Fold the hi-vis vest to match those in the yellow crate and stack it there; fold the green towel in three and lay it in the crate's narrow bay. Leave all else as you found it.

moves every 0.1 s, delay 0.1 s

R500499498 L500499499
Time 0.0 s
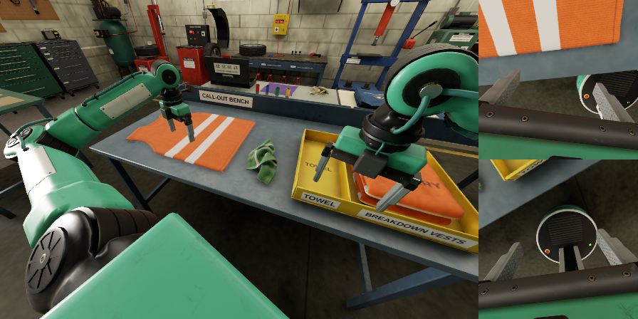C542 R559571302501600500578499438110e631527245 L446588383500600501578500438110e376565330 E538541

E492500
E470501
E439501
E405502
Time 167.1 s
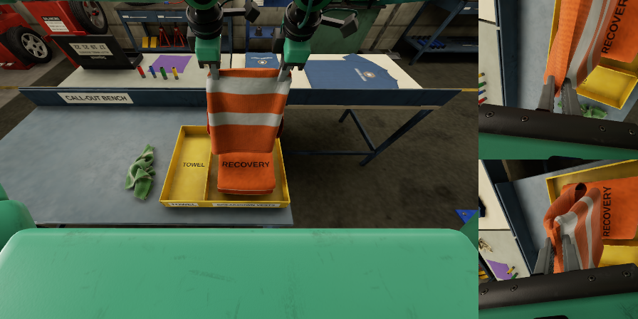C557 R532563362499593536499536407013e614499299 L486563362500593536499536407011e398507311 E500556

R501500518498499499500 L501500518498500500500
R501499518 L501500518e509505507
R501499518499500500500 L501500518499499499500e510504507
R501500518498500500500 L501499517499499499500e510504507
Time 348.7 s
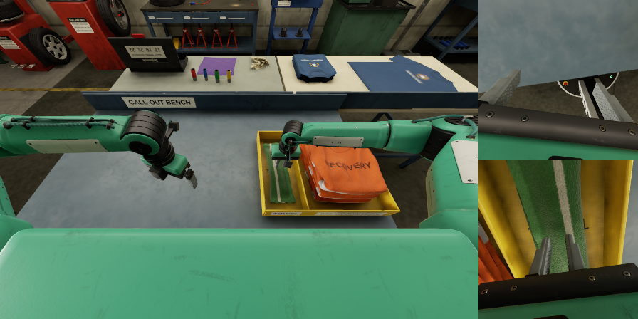C557 R550662347500600500400500499022e628573309 L453619306501600500594499466110e361560296 E500556

R500510499500500500509
R500510498
R500509499
R500508499
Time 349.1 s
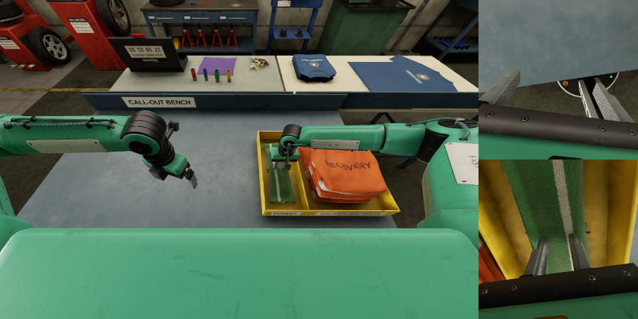C557 R550666347500600500400500499032e628576309 L453619306501600500594499466110e361560296 E500556

R500508499
R500506499e496501503
R500504499
hold
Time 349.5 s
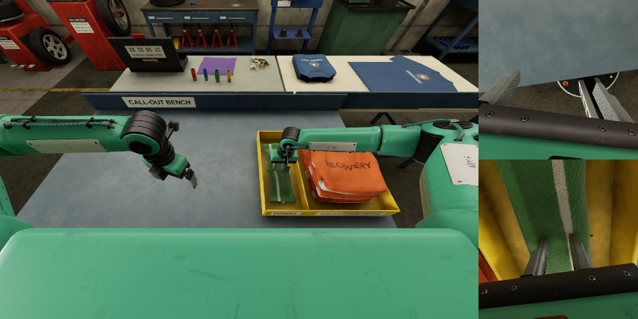C557 R550669347500600500400500499032e627577310 L453619306501600500594499466110e361560296 E500556

hold
R501500499
hold
hold
R500499499
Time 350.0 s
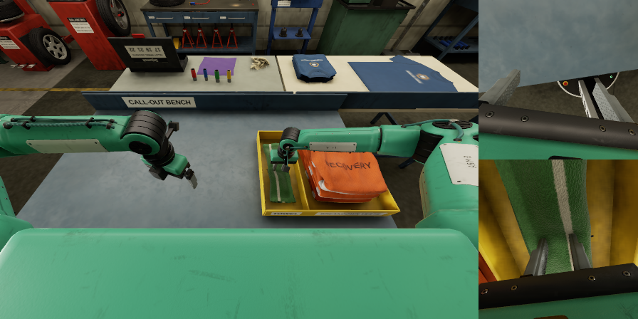C557 R550670347500600500400500499032e627577310 L453619306501600500594499466110e361560296 E500556

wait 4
R500500499
hold
hold
R500500499500500500506
hold
R500501499
hold
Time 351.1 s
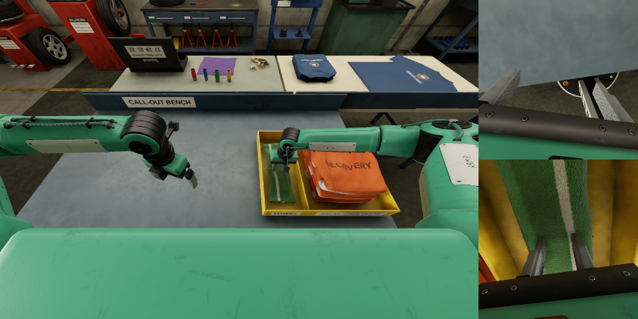C557 R550670347500600500400500499038e626577310 L453619306501600500594499466110e361560296 E500556

R500500499500500500506
hold
R500499499500500500507
R500500499
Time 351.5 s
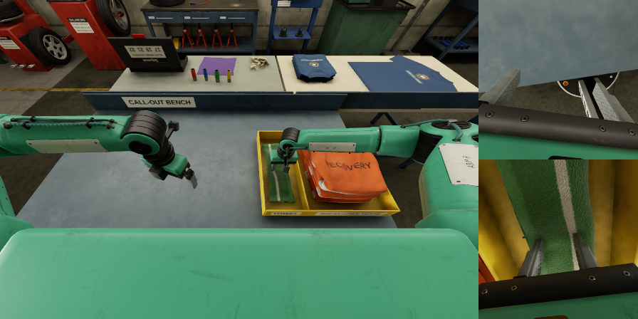C557 R550670347500600500400500499043e626577310 L453619306501600500594499466110e361560296 E500556

R500500499500500500506
hold
R500500499500500500506
hold
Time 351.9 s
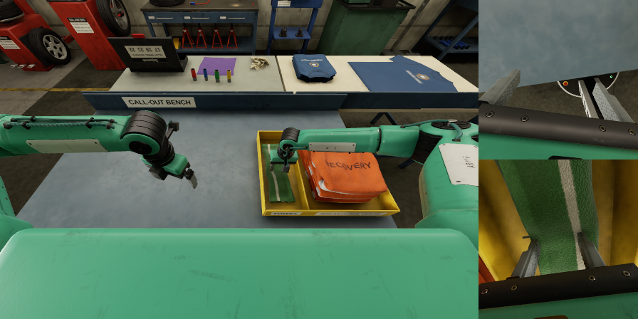C557 R550670347500600500400500499056e626577310 L453619306501600500594499466110e361560296 E500556

R500500499500500500506
hold
R500500499500500500506
hold
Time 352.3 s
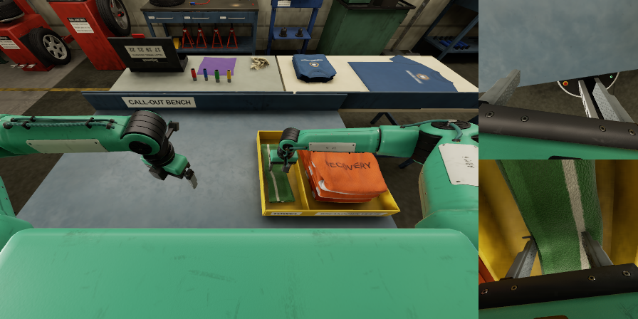C557 R550671347500600500400500499068e626577310 L453619306501600500594499466110e361560296 E500556

hold
R501500500
hold
R500500499
hold
R500500499
hold
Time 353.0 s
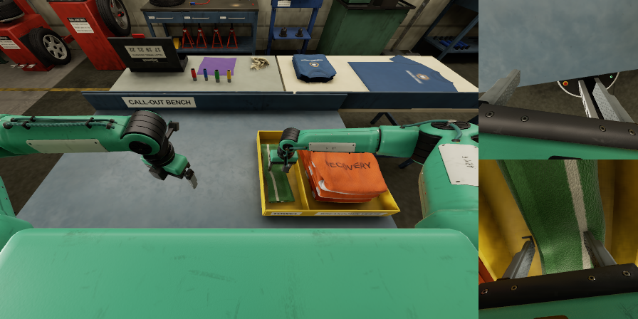C557 R550671347500600500400500499074e626577310 L453619306501600500594499466110e361560296 E500556

R501500499
R503500499
R506501499500501499500
R509501499
R510500499
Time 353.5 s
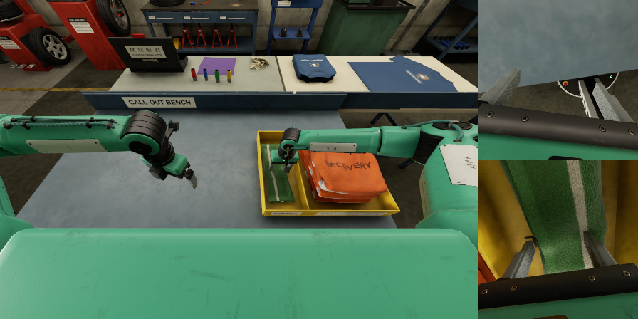C557 R552671347500600500400500500074e627577310 L453619306501600500594499466110e361560296 E500556

R509500499
R507499500
R503496500
R501493499
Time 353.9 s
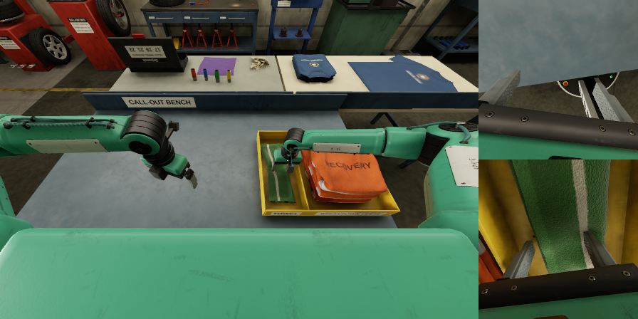C557 R555671347500600500400500500074e629577308 L453619306501600500594499466110e361560296 E500556

R500492499
R499492499
R499492499
R499492499
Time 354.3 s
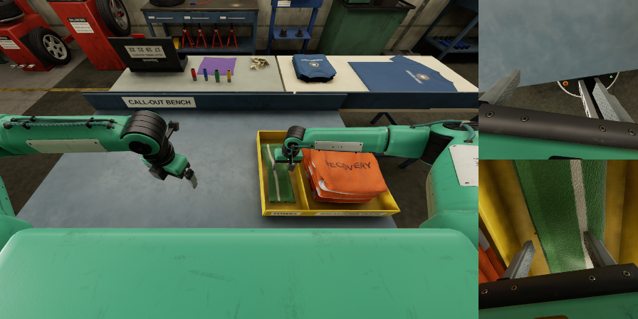C557 R554668347501600500400501500074e630576308 L453619306501600500594499466110e361560296 E500556

R499492499
R498492499
R498492499
R498493499
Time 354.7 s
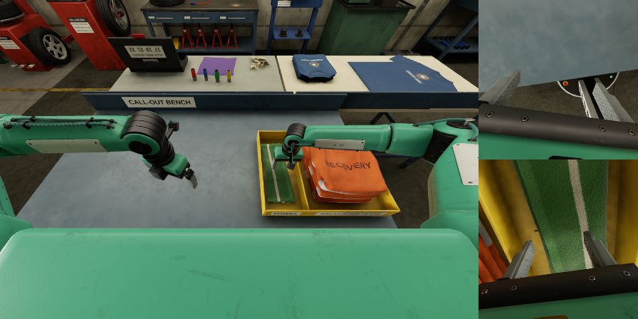C557 R554665347501600500400501500074e630574308 L453619306501600500594499466110e361560296 E500556

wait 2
R500499499
hold
R498496499500498501460
R496490499500493501460
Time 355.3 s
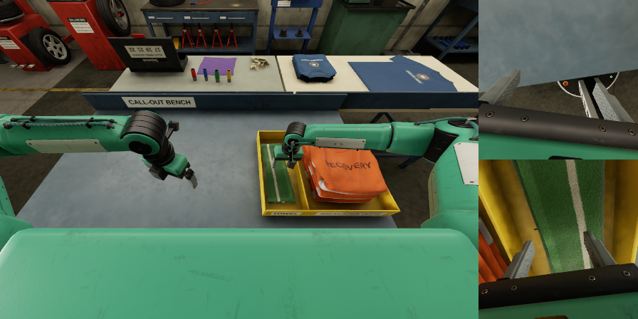C557 R553663347501600500400501500074e630574308 L453619306501600500594499466110e361560296 E500556

R493484499501490500460
R492481499501488500460
R493483499500490500466
R496491499500494500500
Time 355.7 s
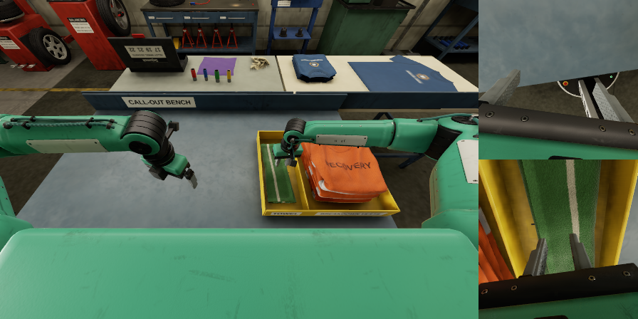C557 R551658347500600500401500487024e630571309 L453619306501600500594499466110e361560296 E500556

R499497499
hold
hold
hold
hold
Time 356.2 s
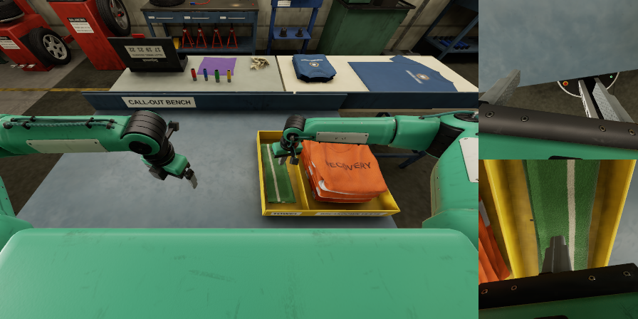C557 R550656347500600500402500482000e629570309 L453619306501600500594499466110e361560296 E500556

R500491499e501492501
R501482499500499500500
R501471499500498500500
R502464498500497500540
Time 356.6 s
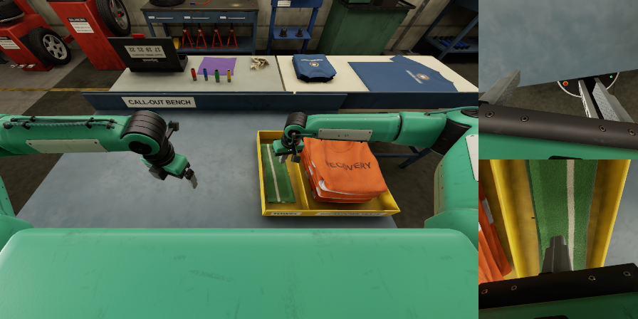C557 R550651346500600500402500481000e630567309 L453619306501600500594499466110e361560296 E500556

R505457496500496500540
R509454493499495500540
R514452490500493500540
R519454487500492500540e518478481
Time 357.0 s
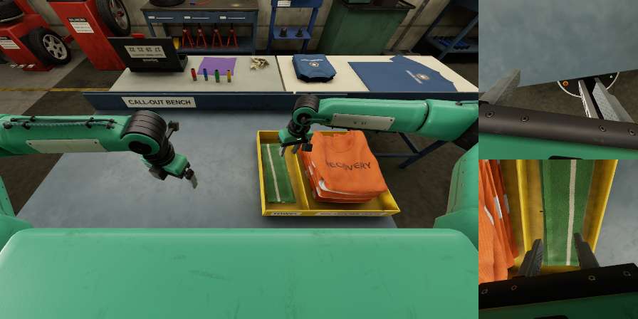C557 R553633345500600500403500475056e634560306 L453619306501600500594499466110e361560296 E500556

R522460486500493500540e520480478
R525466486500493500524e520485476
R528472486499493500500e521489473
R532475487499492500500
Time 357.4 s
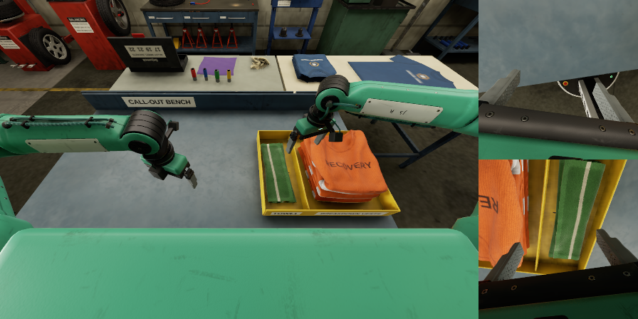C557 R562617339499600501407500464110e643552297 L453619306501600500594499466110e361560296 E500556

R536479486500492500500
R540479486500493499500
R543481486500493499500
R545482486500492500500
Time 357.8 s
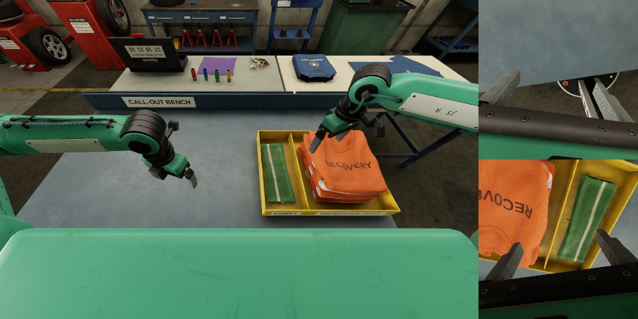C557 R578608334500600500411500454110e652549282 L453618306501600500594499466110e360560296 E500556

R547484485500492500500
R549485485500493499500
R549487485500493499500
R549489484500492500500
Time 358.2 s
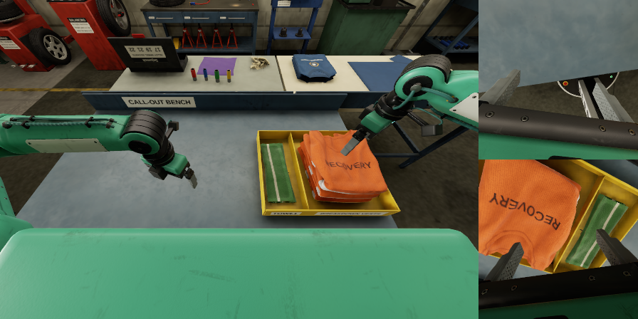C557 R598601328500600500417500445110e660551262 L453618306501600500594499466110e360560296 E500556

R548491483500492500500
R546493483500493499500
R544494483500492499500
R542495482500491500500
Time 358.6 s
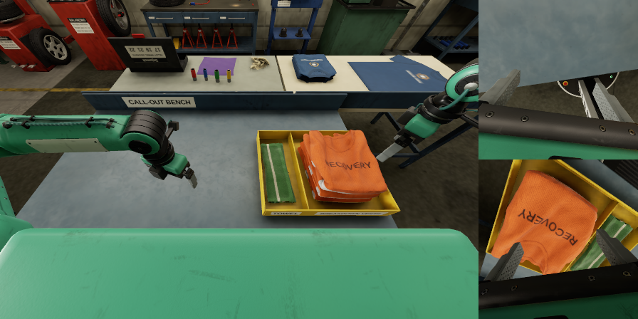C557 R618598322500600500423500436110e664555243 L453618306501600500594499466110e360560297 E500556

R543496481500491500500
R543496480500491499500
R543496479500491499500e497509470
R542497479500491499500e497509472
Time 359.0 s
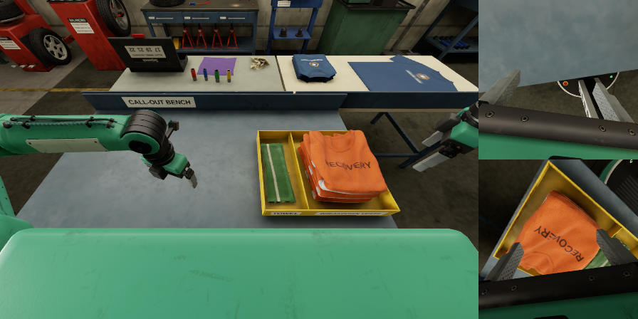C557 R637597314499600500433500426110e664558228 L453618306501600500594499466110e360560297 E500556

R543497478500491499500e496508473
R542497478500491500500e496507475
R538497479500492500500e496507480 Le501498500
R534498481500493499500e496506484
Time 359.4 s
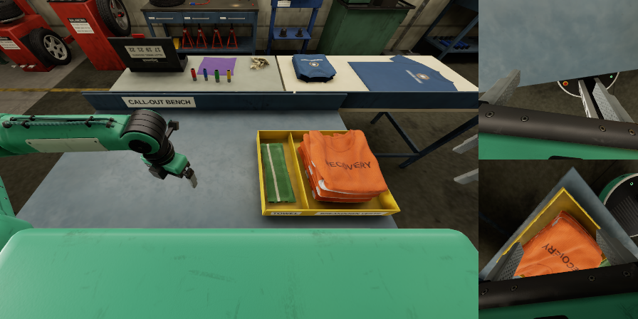C557 R655596305499600500443499418110e662561216 L453618307501600500594499466110e360560297 E500556

R526498485500494499500e497503489
R519500488500496499500
R509498494500498499500
R502498498
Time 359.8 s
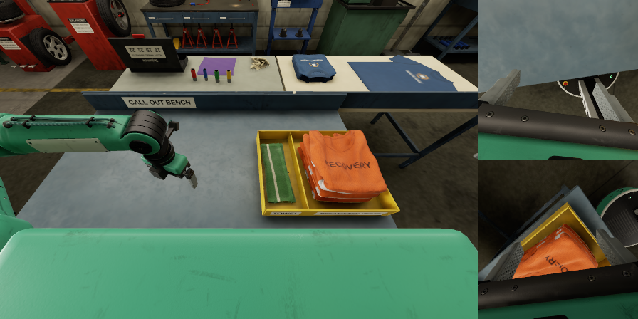C557 R665596299500600500449500414110e660564210 L453619307501600500594499466110e360560297 E500556

hold
R499499499500500500500
hold
hold
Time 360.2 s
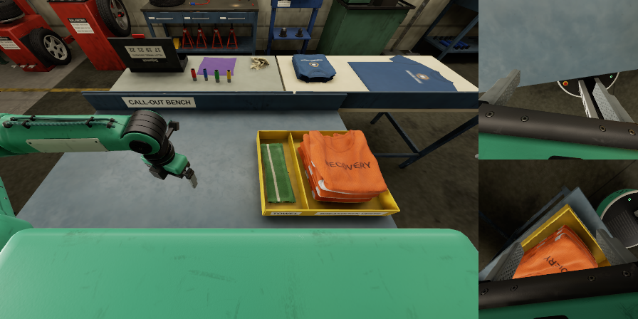C557 R666596299500600500450500413110e661564209 L453619307501600500594499466110e360560297 E500556

hold
hold
hold
hold
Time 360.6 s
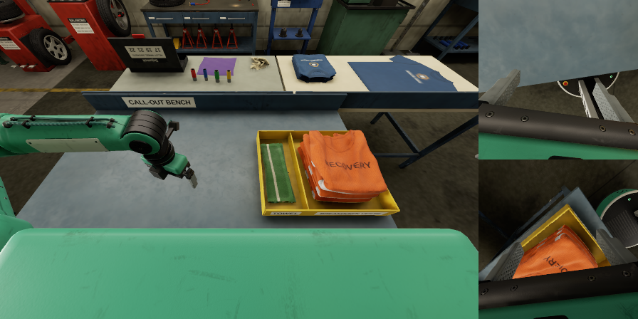C557 R666596299500600500450500413110e660564209 L453619307501600500594500466110e360560297 E500556

hold
hold
hold
hold
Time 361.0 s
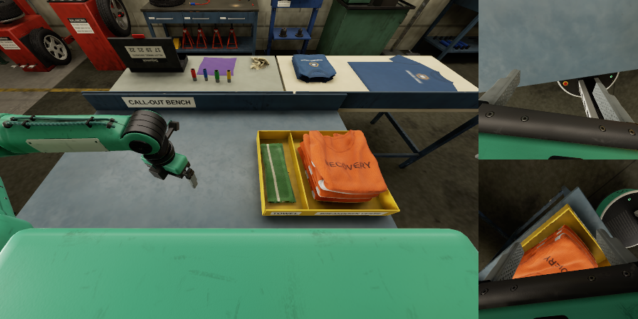C557 R666596299500600500450500413110e660564209 L453619307501600500594500466110e360560297 E500556

done
